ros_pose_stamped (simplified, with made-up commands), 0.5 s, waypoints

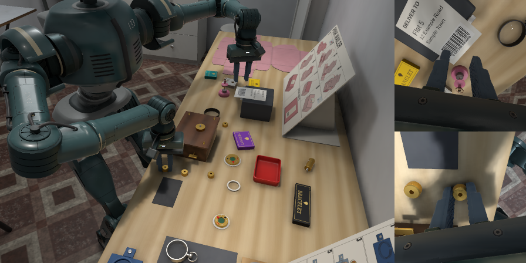R 354 -61 13, 0 0 -100, -76 -64 0, 18. L 338 356 135, 0 0 -100, -62 -78 0, 29. Base. Camera 804 -472 646, -48 60 -63, 77 64 2
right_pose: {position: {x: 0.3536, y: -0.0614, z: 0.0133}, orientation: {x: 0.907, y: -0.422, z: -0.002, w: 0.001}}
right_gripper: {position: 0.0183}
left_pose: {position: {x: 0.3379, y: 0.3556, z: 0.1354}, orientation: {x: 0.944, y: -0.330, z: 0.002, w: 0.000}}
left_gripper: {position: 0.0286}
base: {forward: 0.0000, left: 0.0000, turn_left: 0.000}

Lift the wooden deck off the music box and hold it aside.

right_pose: {position: {x: 0.3535, y: -0.0615, z: 0.0182}, orientation: {x: 0.908, y: -0.419, z: -0.002, w: 0.002}}
right_gripper: {position: 0.0333}
left_pose: {position: {x: 0.3380, y: 0.3549, z: 0.1353}, orientation: {x: 0.944, y: -0.330, z: 0.002, w: 0.000}}
base: {forward: 0.0002, left: -0.0002, turn_left: 0.000}
